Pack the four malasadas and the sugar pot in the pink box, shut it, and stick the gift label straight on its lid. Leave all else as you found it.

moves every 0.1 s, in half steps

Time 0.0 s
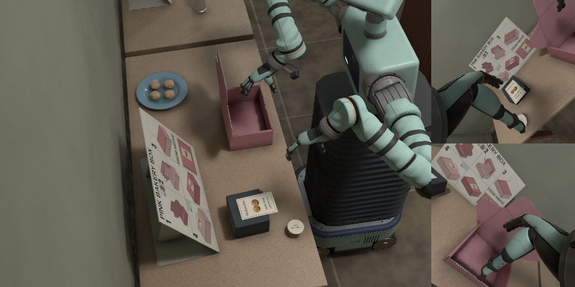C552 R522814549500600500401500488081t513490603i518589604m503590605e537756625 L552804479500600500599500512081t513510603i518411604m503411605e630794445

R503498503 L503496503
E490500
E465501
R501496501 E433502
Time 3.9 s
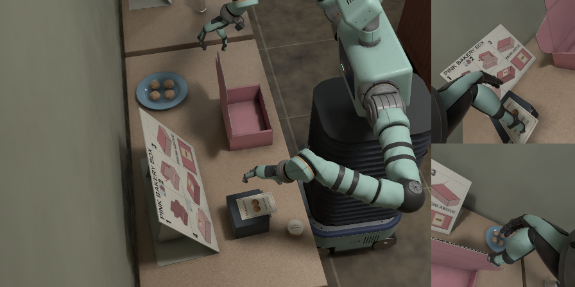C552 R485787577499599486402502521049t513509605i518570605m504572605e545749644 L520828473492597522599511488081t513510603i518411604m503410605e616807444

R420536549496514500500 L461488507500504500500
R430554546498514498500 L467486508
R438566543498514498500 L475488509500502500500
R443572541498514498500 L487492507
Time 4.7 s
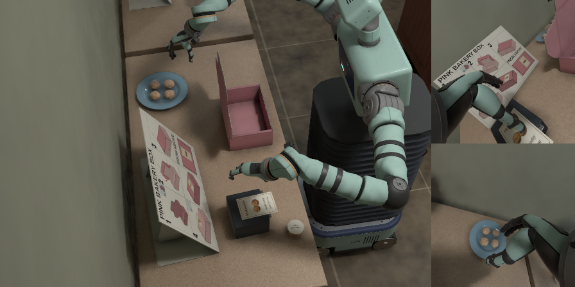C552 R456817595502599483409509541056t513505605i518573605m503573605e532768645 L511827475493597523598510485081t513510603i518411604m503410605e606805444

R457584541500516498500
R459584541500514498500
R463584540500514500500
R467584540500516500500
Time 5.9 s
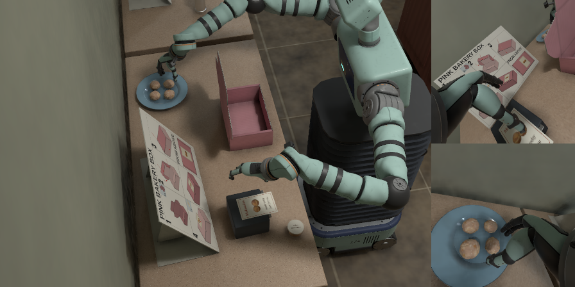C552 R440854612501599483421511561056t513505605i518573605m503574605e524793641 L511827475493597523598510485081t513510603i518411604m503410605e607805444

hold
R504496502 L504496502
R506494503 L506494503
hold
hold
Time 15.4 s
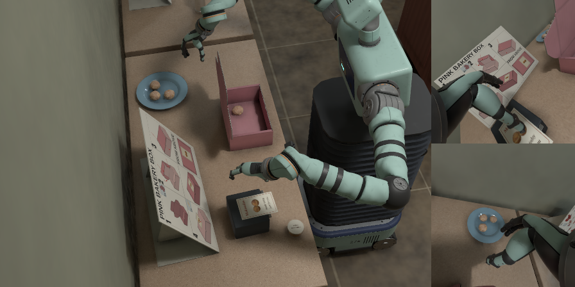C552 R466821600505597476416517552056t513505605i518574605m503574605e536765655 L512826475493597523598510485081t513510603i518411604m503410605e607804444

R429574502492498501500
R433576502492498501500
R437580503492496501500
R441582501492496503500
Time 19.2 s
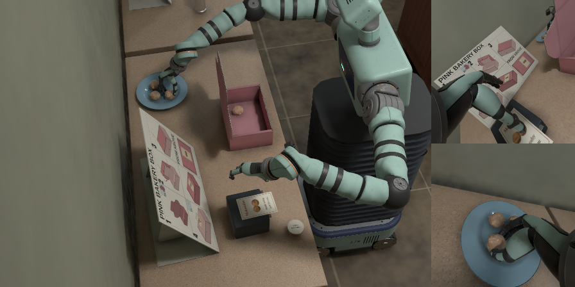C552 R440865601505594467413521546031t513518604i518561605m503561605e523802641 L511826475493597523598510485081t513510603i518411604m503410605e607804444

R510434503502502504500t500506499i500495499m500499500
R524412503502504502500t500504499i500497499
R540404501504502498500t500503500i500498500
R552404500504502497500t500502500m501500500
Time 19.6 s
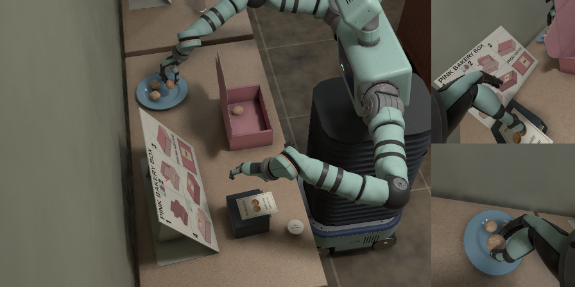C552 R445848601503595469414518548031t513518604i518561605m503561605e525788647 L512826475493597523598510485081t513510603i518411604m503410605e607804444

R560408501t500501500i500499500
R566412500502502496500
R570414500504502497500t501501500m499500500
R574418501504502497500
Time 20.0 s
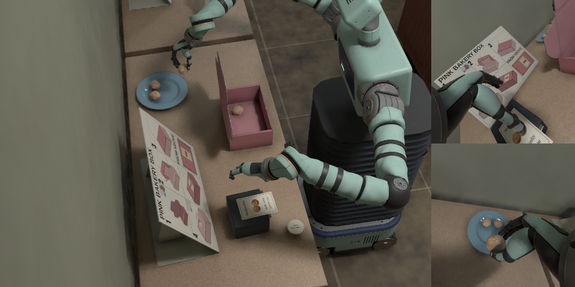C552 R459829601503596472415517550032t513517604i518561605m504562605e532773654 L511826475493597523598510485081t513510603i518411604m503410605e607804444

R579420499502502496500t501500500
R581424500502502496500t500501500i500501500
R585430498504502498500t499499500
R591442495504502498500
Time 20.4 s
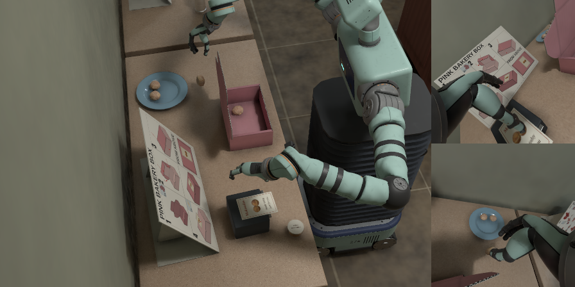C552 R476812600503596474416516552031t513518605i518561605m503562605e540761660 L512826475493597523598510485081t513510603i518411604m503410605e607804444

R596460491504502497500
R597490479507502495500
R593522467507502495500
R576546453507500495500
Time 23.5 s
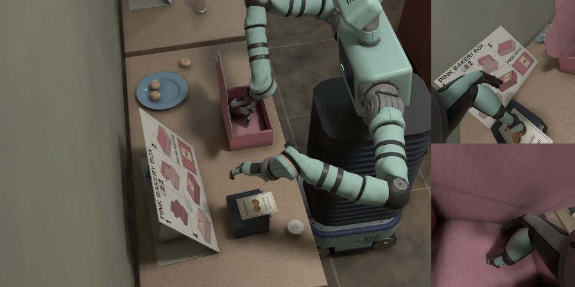C552 R506866564504598480416514552055t512506605i518574605m504574605e527781624 L512826475493597523598510485081t513510603i518411604m503410605e607804444

R503434506
R509418527500502498500
R512414552
R514420572500504496500
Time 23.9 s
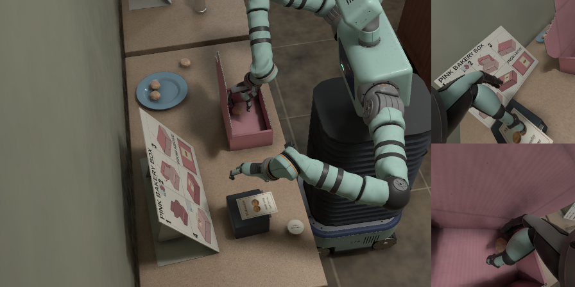C552 R507850570504598480416514553055t512506605i518574605m504574605e530770633 L512826475493597523598510485081t513510603i518411604m503410605e607804444

R512432584501504494500
R507450593503504494500
R500468601503504492500
R486484603501504492500
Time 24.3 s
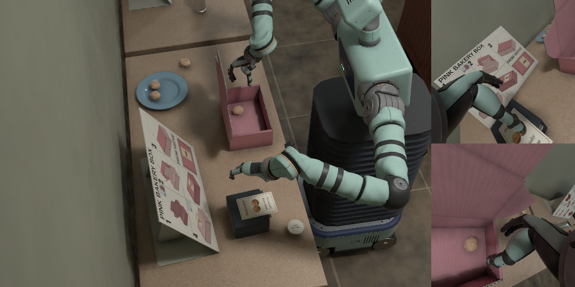C552 R508838590508598480418518555055t512506605i518574605m504574605e537762653 L512826475493597523598510485081t513510603i518411604m503410605e607804444

R472494603501504492500
R454502595501504494500
R437506585
R426508576500500500500
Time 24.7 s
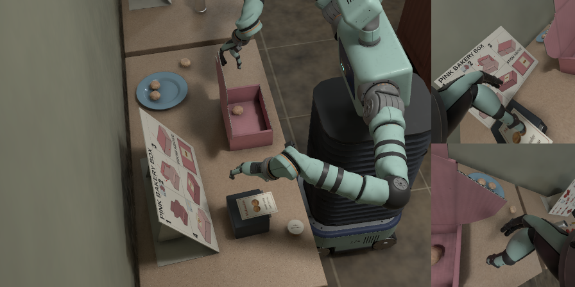C552 R498839610511597480420521557055t512506605i518574605m504574605e542766670 L512826475493597523598510485081t513510603i518411604m503410605e607805444

R423510569
R419512567
R420516565
R420522563502500504500
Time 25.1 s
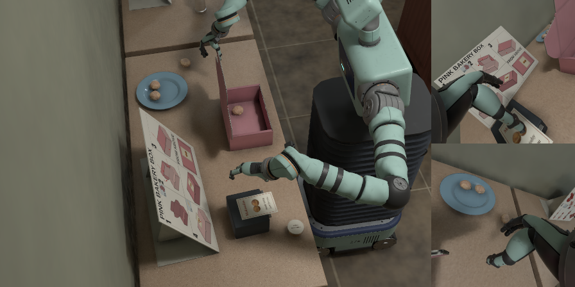C552 R480842625512597479420522556055t512506605i518574605m504574605e542771675 L512826475493597523598510485081t513510603i518411604m503410605e607804444

R420528561505500507500
R422536559507500507500
R427540556507500507500
R440536549507500507500
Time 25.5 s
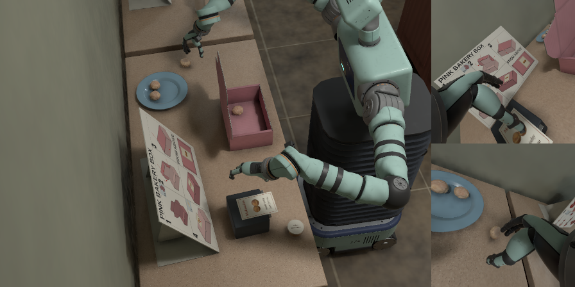C552 R463850638509598484420517557055t512506605i518574605m504574605e537779673 L511826475493597523598510485081t513510603i518411604m503410605e607804444

R453528539507500507500
R475514521
hold
hold
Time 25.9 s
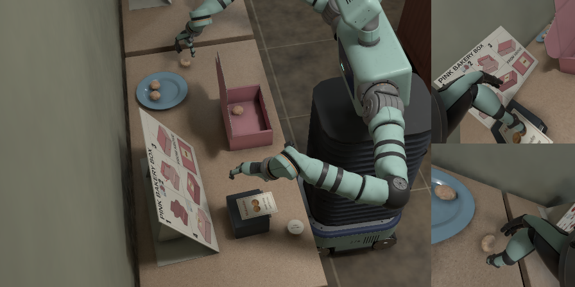C552 R456854644507599487419513558055t512506605i518574605m504574605e535783671 L511826475493597523598510485081t513510603i518411604m503410605e607804444

hold
R500498500
hold
R500512502502500502500
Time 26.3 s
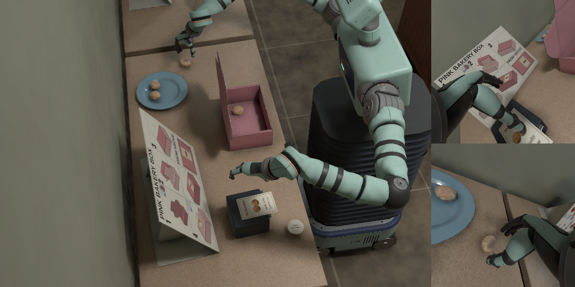C552 R456854644507599487419513558055t512506605i518574605m504574605e535783671 L512826475493597523598510485081t513510603i518411604m503410605e607804444

R498534502504500502500
R496546502
R498546504
R502532502
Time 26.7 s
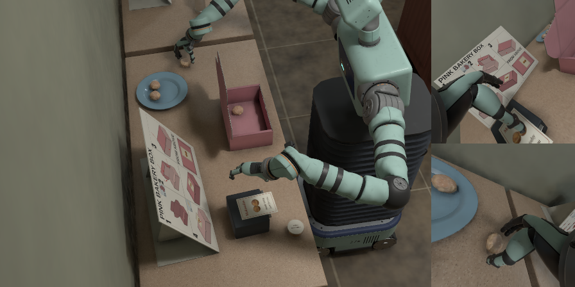C552 R455864644506599489419511558055t512506605i518574605m504574605e532788669 L511826475493597523598510485081t513510603i518411604m503410605e607804444

R504512502
hold
hold
hold
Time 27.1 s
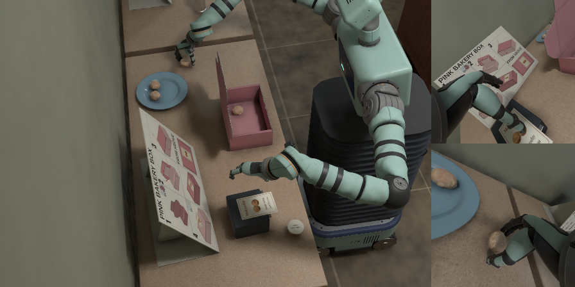C552 R455866644506599489419511558055t512506605i518574605m504574605e532789669 L512826475493597523598510485081t513510603i518411604m503410605e607804444

Rt500506500i500494500m500494500
Rt500511500i500489500m500489500
Rt500503500i500498500m500499500
Rt501507500i500496500m500499500
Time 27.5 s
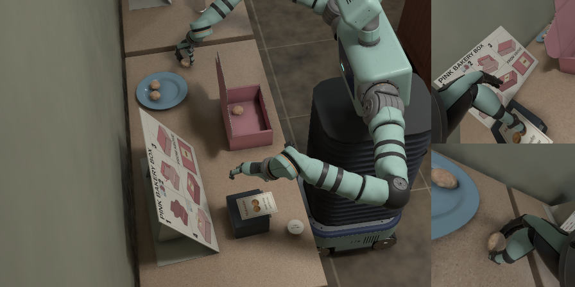C552 R455866644506599489419511558043t512512605i518567605m504568605e532789669 L511826475493597523598510485081t513510603i518411604m503410605e607804444

Rt500502500i500496500m500496500
Rt500504500m500495500
Ri500499500m500495500
Ri500499500m500501500
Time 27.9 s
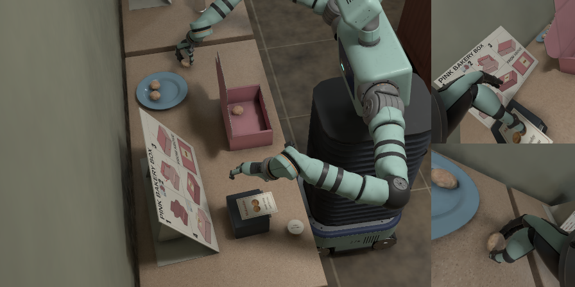C552 R455866644506599489419511558037t513515605i518564605m504563605e532789669 L512826475493597523598510485081t513510603i518411604m503410605e607804444

Rt501507499i500496499m500500499
Rt501511498i500493499m500499499
Ri499493499
Rt501510498i499491499m500497500
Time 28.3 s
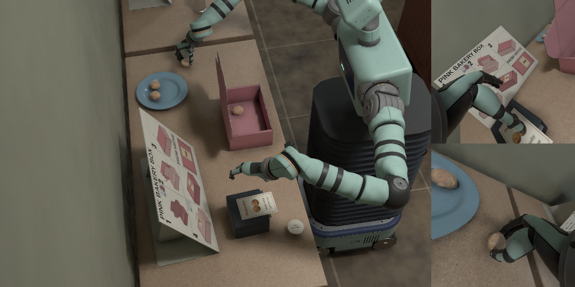C552 R455866644506599489419511558033t513518604i518564605m504563604e532789669 L512826475493597523598510485081t513510603i518411604m503410605e607804444

R504482500500502502500
R508452497498504504500t501510498
R526432487494504501500i500491498m500498500
R552430470492502499500t501509499i500492499
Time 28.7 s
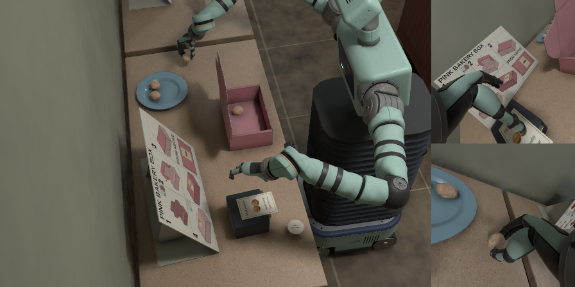C552 R459855642504599485420512559031t513518604i518562605m504561605e535784672 L511826475493597523598510485081t513510603i518411604m503410605e607804444

R568436458492502497500t501507499i500494499m500499500
R576444453493502493500t501506499
R579454449495502491500t500504499i500496499m500501500
R579462445495502493500t500503499i500497499
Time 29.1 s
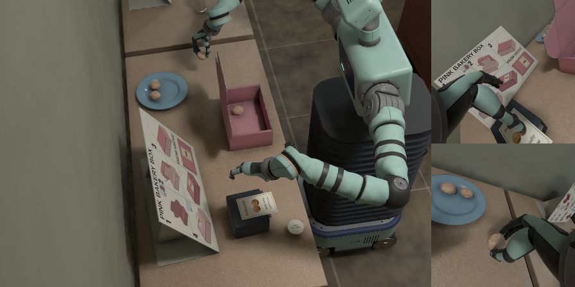C552 R475844630506598481422517560031t513518604i518562605m504562605e541774676 L512826475493597523598510485081t513510603i518411604m503410605e607804444

R580470441497500494500t500502500i500498500
R582476439499500494500t501503500i500497500
R582480437499500494500t501506499i500495499m500499500
R581482433499498494500
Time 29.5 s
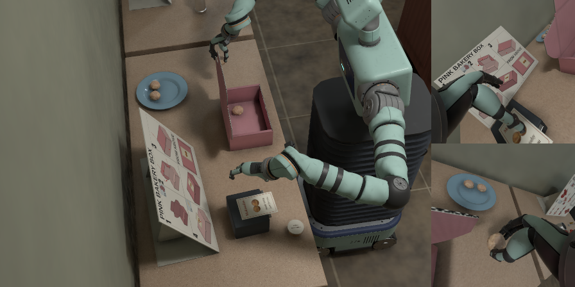C552 R493839616509597480422520560031t513518604i518562605m504562605e543768674 L512826475493597523598510485081t513510603i518411604m503410605e607804444

R575486428500498496500
R568490422502498496500t501504500i499496500
R553496412502496498500
R534506405502496500500
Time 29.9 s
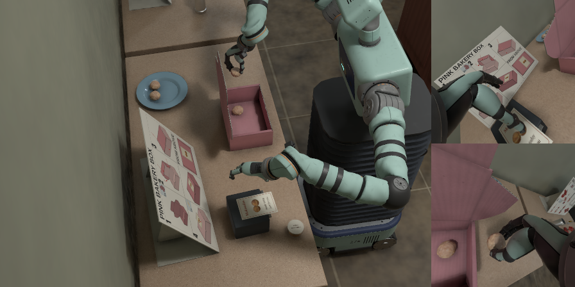C552 R505838598510598482421519558031t513518605i518562606m504561605e539764662 L512826475493597523598510485081t513510603i518411604m503410605e607804444

R518518403502496502500t500503499i500497499
R509532406500496504500t500502499m500501500
R505546412500496504500i500498500
R502554416502496504500t500502500
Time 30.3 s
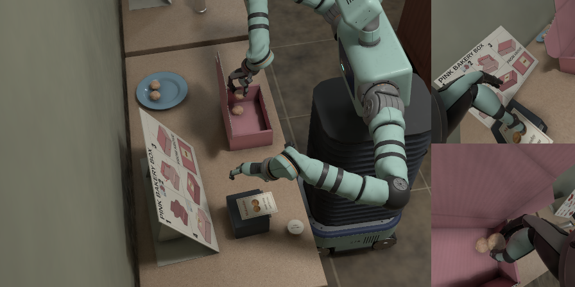C552 R507847577508598484419516556032t513517604i518562605m504562605e532768641 L512826475493597523598510485081t513510603i518411604m503410605e607804444

R503554426502496504500t500505499i500496499m500499500
R501552440500496504500t500506499i500495499
R501550458t501505499i500496499
R498546480t501504500
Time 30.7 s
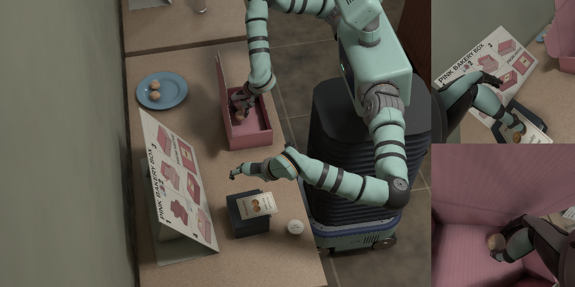C552 R507859564507599485418514555031t513518604i518562605m504561605e528777625 L512826475493597523598510485081t513510603i518411604m503410605e607804444

R497542496i500497500
R498536502t500503500m500501500
R500524504500500502500
R502510504t500502500i500498500
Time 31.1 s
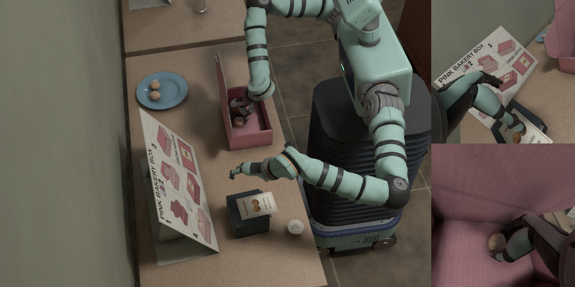C552 R506866564506599485418514555032t512517605i518562605m504562605e527782622 L512826475493597523598510485081t513510603i518411604m503410605e607804444

hold
R502502502t501502500
hold
Rt500501500i500499500
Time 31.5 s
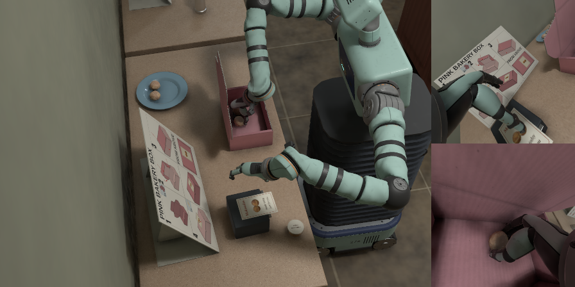C552 R506867564507599485418514555032t513517605i518561606m504562605e527783622 L511826475493597523598510485081t513510603i518411604m503410605e607804444

Rt500499500i500501500
Rt499498500i500502500m500501500
Rt500497500i500503500m500502500
Rt500497500i500503500m500503500
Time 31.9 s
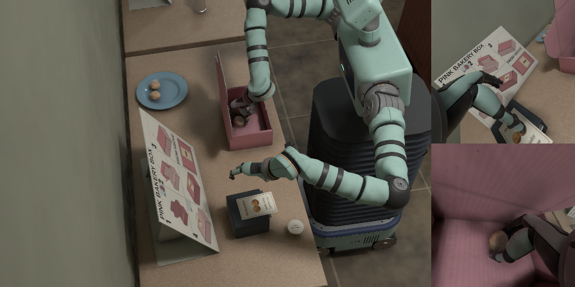C552 R506866564506599485418514555036t512515605i518563606m504563605e527782622 L512826475493597523598510485081t513510603i518411604m503410605e607804444

Rt500493500i500508500m500508500
Rt500490500i500510500m500510501
Rt500492500
Rm500504500
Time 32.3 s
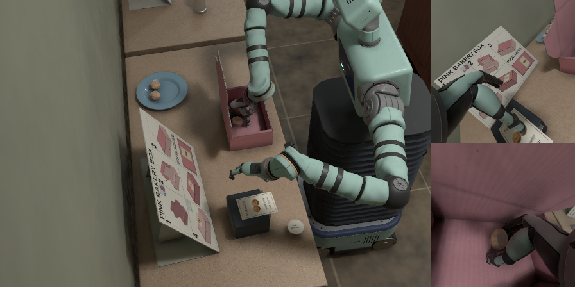C552 R506866564506599485418514555055t512506605i518573606m504573606e527782622 L512826475493597523598510485081t513510603i518411604m503410605e607804444

hold
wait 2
R502480502
R502448502
R505420505498500502500
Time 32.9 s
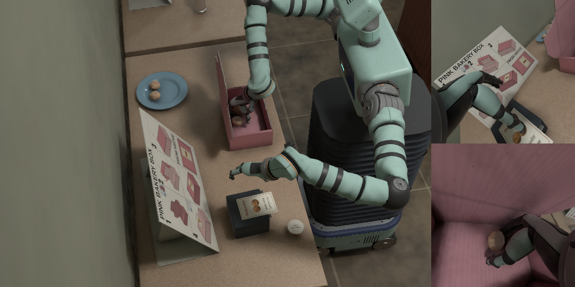C552 R506861564506599485418514555056t512505605i518574606m504574605e528779623 L511826475493597523598510485081t513510603i518411604m503410605e607804444

R509402509498500504500
R513394512500498504500
R516394514500498504500
R516394516498500504500
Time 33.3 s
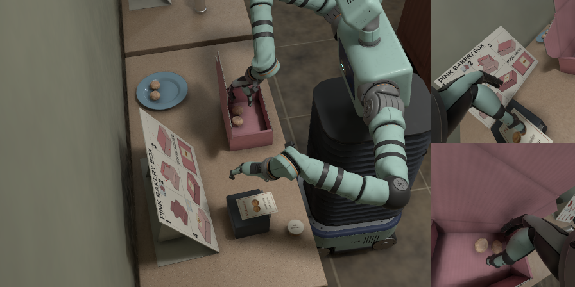C552 R508839566503599483417512554056t512505605i518574606m504574605e533764630 L512826475493597523598510485081t513510603i518411604m503410605e607804444

R514394516498500504500
R512394520497500506500
R512394520497500506500
R508394521497498506500
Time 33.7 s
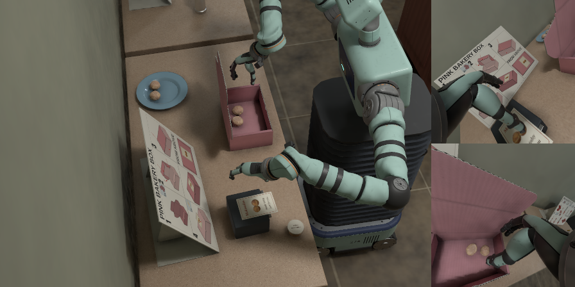C552 R510816570499598480416510554056t512505605i518574606m504574605e542752637 L512826475493597523598510485081t513510603i518411604m503410605e607804444

R501394522495498507500
R489398525495498507500
R473404527495498507500
R450422528495498507500
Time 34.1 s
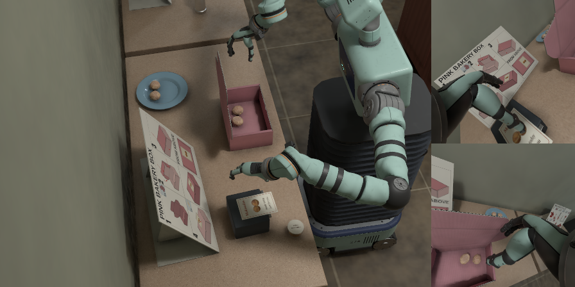C552 R507793575494597477415507552056t512505605i518574606m504574605e550745645 L512826475493597523598510485081t513510603i518411604m503410605e607804444

R426448527495496507500
R408474525495496507500
R401498522495496505500
R401518520495496505500
